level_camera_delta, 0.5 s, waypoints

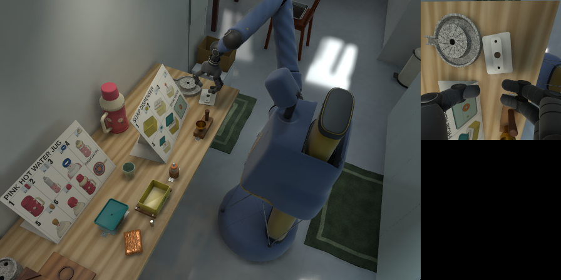R 48 1167 1309, -18 98 1, 92 17 -35, 38, tips 0 -31 159, 15 29 160, -15 29 160. Camera 1296, 5 78 63, 100 -6 0

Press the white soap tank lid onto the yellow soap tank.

R525582543500478478505t500498500i500503500m500503500
